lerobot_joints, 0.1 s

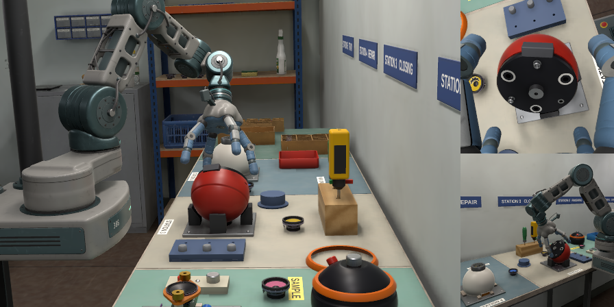R joints -79 24 27 107 57 64 -114, 358 265 142, 3 -59 -81, -49 69 -52, 158, tips 0 -89 158, 88 0 158, 0 89 158, -88 0 158. Torso joints 577. Base. Camera 508 -1192 467, -8 98 -20, 100 8 -4
{"j1.pos": -79.0, "j2.pos": 24.4, "j3.pos": 27.3, "j4.pos": 107.3, "j5.pos": 57.0, "j6.pos": 64.1, "j7.pos": -113.9, "grip.pos": 99, "thumb_x.pos": 0.0, "thumb_y.pos": -88.7, "thumb_z.pos": 157.7, "index_x.pos": 88.3, "index_y.pos": 0.0, "index_z.pos": 157.7, "middle_x.pos": 0.0, "middle_y.pos": 88.7, "middle_z.pos": 158.1, "ring_x.pos": -88.3, "ring_y.pos": 0.0, "ring_z.pos": 157.8, "t1.pos": 577.1, "forward.pos": 0.0, "left.pos": 0.0, "turn_left.pos": 0.0}

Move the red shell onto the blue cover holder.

{"j1.pos": -80.1, "j2.pos": 27.9, "j3.pos": 27.3, "j4.pos": 110.9, "j5.pos": 51.3, "j6.pos": 60.5, "j7.pos": -109.4, "grip.pos": 95, "thumb_x.pos": 0.0, "thumb_y.pos": -84.5, "thumb_z.pos": 158.7, "index_x.pos": 82.8, "index_y.pos": 0.0, "index_z.pos": 159.2, "middle_x.pos": 0.0, "middle_y.pos": 83.7, "middle_z.pos": 159.6, "ring_x.pos": -82.2, "ring_y.pos": 0.0, "ring_z.pos": 159.3, "t1.pos": 577.1, "forward.pos": 0.1, "left.pos": 0.0, "turn_left.pos": 0.0}
